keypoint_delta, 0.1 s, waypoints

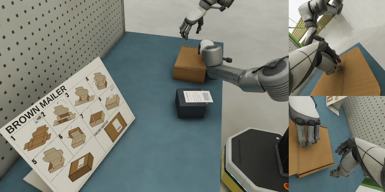R 261 522 1169, 2 97 24, -87 13 -47, 67, tips 12 10 134, 25 92 135, 6 93 135, -11 93 131. L 316 586 1051, 0 84 55, -8 55 -83, 7, tips 17 -40 134, 25 -63 136, 7 -64 135, -11 -64 131. Base. Camera 1540, 0 63 77, 100 0 0

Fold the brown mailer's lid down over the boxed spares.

R438505480550493467528511477t499495500i500505500m500505500r500505500 L500503499499505492501492510t498511503i500500500m500500500r500500500 B500500500
